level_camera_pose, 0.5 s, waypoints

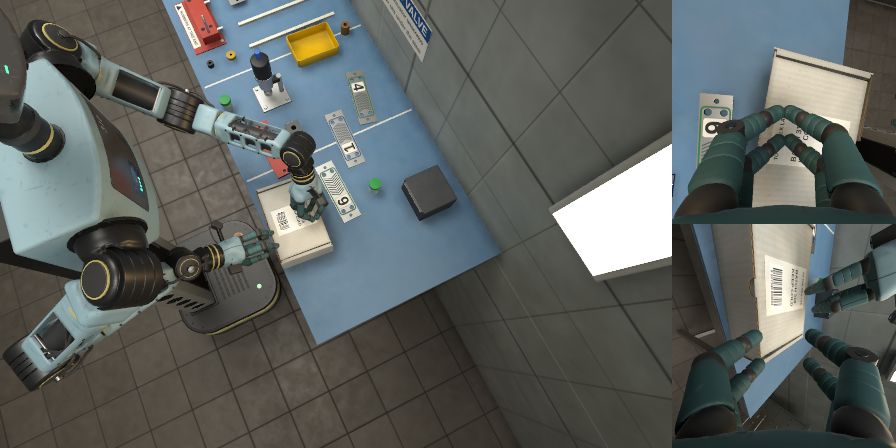R -182 1045 242, 75 58 33, 53 -82 23, 44, tips 18 -30 131, 19 30 131, -19 30 131, -19 -30 131. L -69 1067 337, 9 91 -40, -85 -14 -51, 0, tips 19 6 131, 19 -7 131, -19 -5 130, -19 7 131. Base. Camera 1180, 0 96 28, 100 0 0
R454761311575558533553418523044t500500500i500500500m500500500r500500500 L483767334509591460415486449000t500500500i500500500m500500500r500500500 B500500500

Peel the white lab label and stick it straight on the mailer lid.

R455760295573557536551418525050t500497500i500503500m500503500r500497500 L473770330521591464414500449000t500497499i500503498m500503498r500494497
